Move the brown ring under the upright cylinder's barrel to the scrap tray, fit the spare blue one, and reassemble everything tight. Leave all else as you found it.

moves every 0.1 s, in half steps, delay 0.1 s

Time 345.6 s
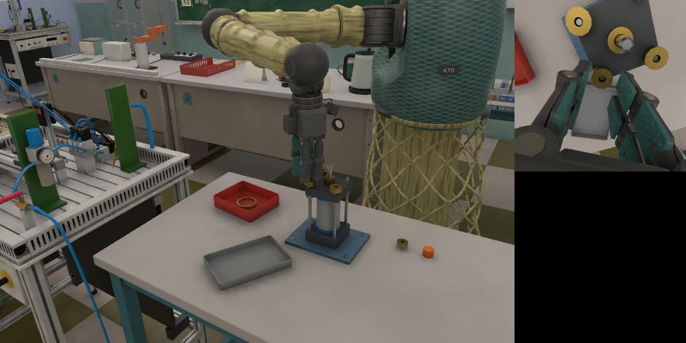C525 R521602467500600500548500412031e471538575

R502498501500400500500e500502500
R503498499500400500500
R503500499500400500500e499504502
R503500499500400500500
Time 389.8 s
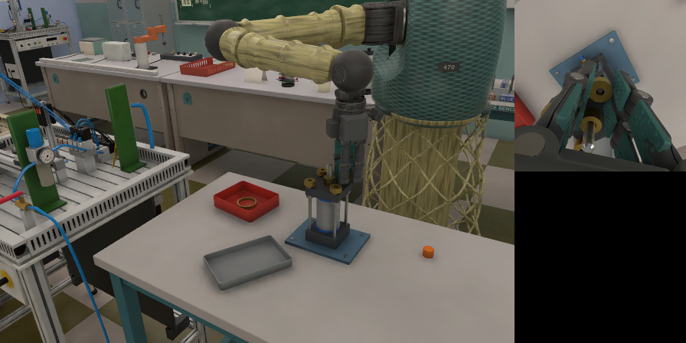C525 R544607471500600500509500400022e474545567

hold
hold
R503498499500514500511
hold
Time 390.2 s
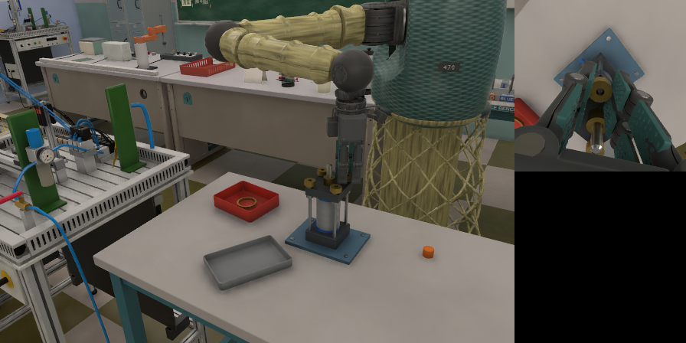C525 R544607471500600500497500400022e474545567

hold
hold
hold
R500486500
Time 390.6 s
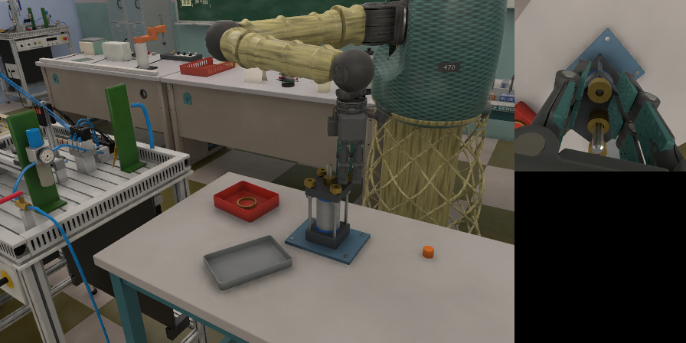C525 R544607471500600500492500400033e474545567

R503470499
R512456496500496500500
R524454489500490500500e508490481
R547476476500476500500e521498457
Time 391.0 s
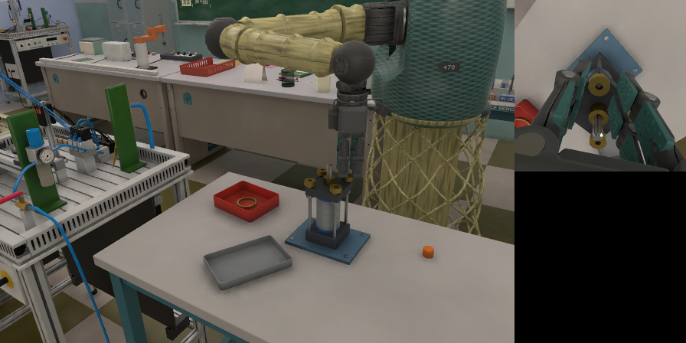C525 R546600470500600499493499400033e475543565

R572504463500458500504e535500432
R588528457502446501500e543512420
R596536453500438500500e549516415
R597552454498434499500e556522415
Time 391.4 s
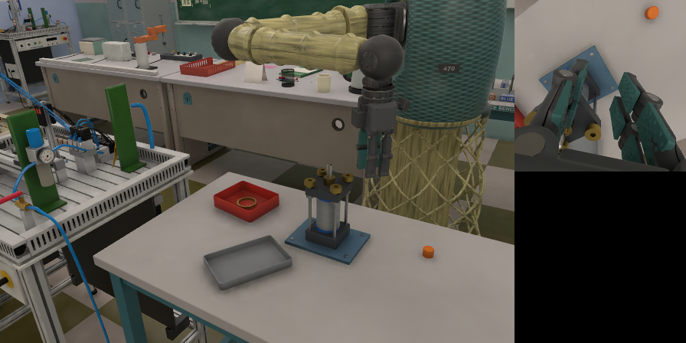C525 R559601464500600500520500402037e481543554

R593562456498434499503e556524422
R584574459498434499500
R571582465498436499500e550542442
R553582475498444499500e539546459
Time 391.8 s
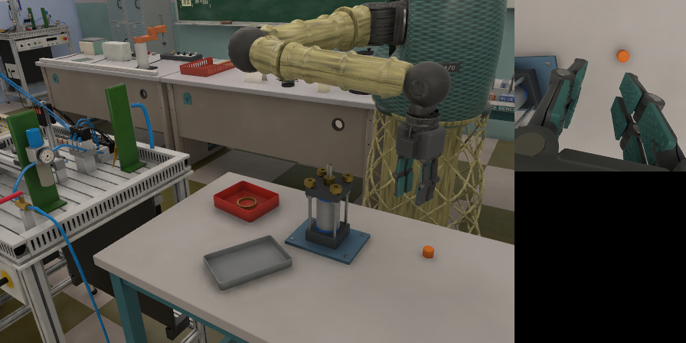C525 R579614454500600501565500424040e493548537

R533578486498456499500e526536474
R516558494498472499500e516526487
R504538498498486499500e504516498
R503522499e499510502
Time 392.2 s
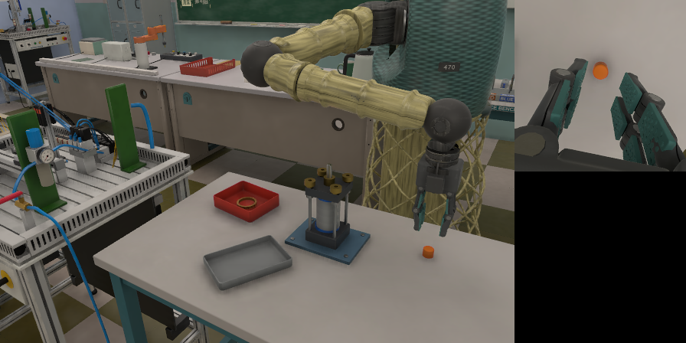C525 R587630450500600501586500449040e500556530

R502514501e499508502
R500506500e499502502
R500502500e499502502
hold
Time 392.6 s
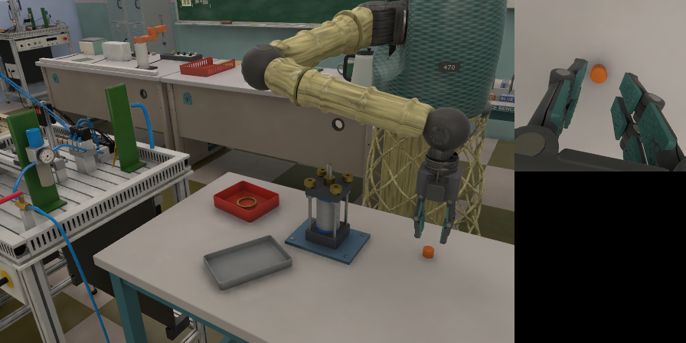C525 R587633450501600500587499451040e500558530

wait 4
R500500500
hold
hold
R501516503e500516500
R501532503e504524498
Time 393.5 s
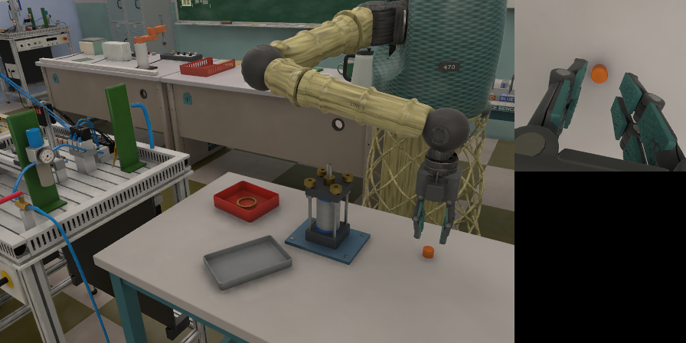C525 R587634450501600500587499451040e500559530

R500542500e503522499
R501540498e503514499
R501540503e503518499
R500528500e502516501
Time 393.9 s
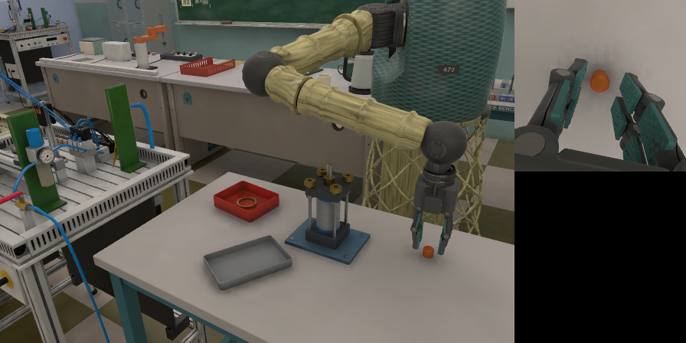C525 R587642450501600500587499451040e501563530

R500518500e503510499
R502512501e504506498
R502506501e500502500
Re500502500
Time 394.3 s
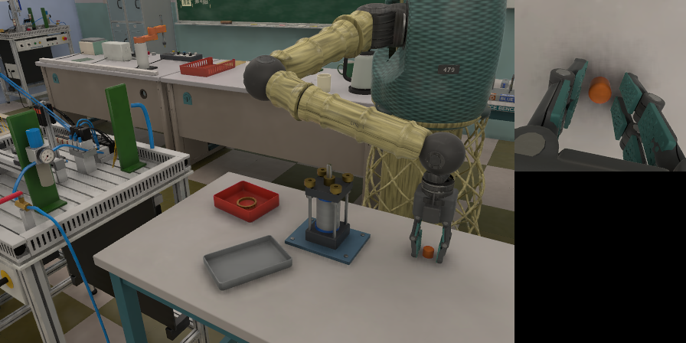C525 R587647450501600500587500451040e501565530

hold
R500500500500500500470
hold
hold
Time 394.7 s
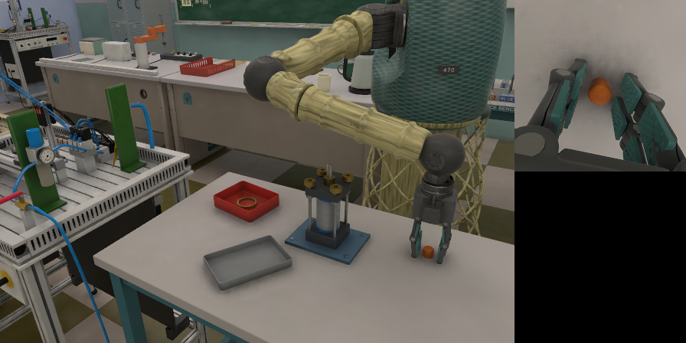C525 R587647450501600500587499451040e501565530

hold
hold
hold
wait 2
R500482500
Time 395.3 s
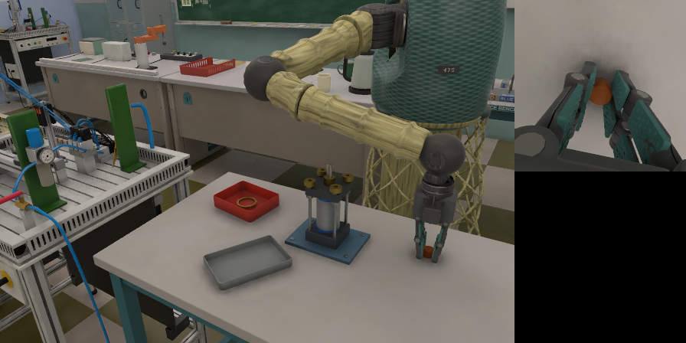C525 R587647450501600500587499451020e501565530

R499462502
R493434503e488468507
R485412505e481460514
R471398512e477456521
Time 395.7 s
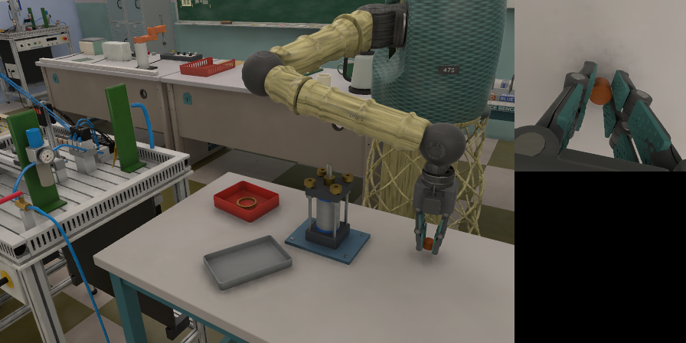C525 R586639450501600500587499451020e500561531

R456392516502500501500e465452535
R441394521
R431400524e457454551
R426408526
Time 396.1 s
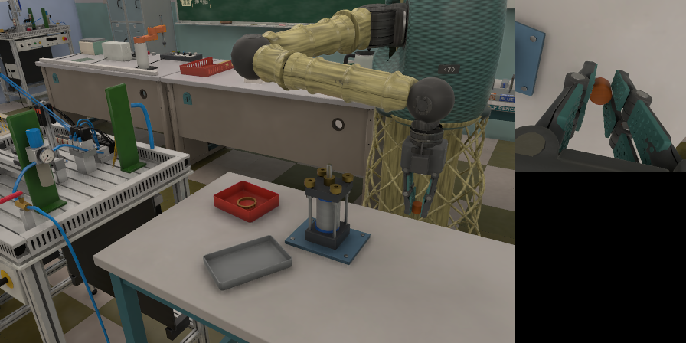C525 R577616454500600500587499451020e492550538

R419412528e458462561
R415418531e456470567
R413422531e463472564
R408424531e462474569
